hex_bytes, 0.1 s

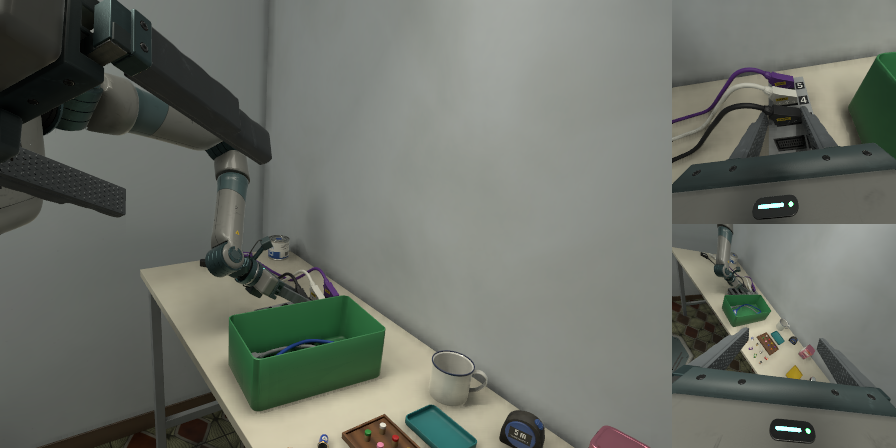R -113 77 342, 45 47 76, 87 -43 -25, 128. L -53 573 1128, 68 57 46, 56 0 -83, 60. Camera 627, 2 30 95, 100 -8 0

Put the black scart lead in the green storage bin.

8008008008008008000008018067FE80180280ADB9
